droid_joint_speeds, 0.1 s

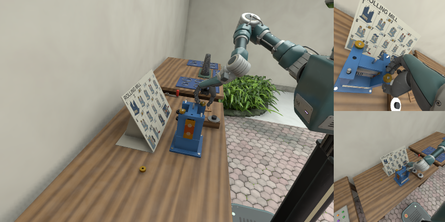R joints 120 42 -124 136 -120 80 -63, 445 -114 983, 1 -1 -100, 94 -33 1, 35, tips 15 22 124, 24 71 125, 6 72 125, -10 40 66, -21 39 60. Torso joints 684. Base. Camera 473 690 1362, 15 -86 -49, -97 -22 8

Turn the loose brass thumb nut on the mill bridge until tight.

[0.00, 0.02, -0.02, 0.01, -0.02, -0.01, -0.01, 0.68, 0.005, 0.026, 0.000, -0.009, -0.034, 0.000, 0.002, -0.040, 0.001, 0.000, 0.000, 0.000, 0.000, 0.000, 0.000, 0.000, 0.000, 0.000, 0.00]
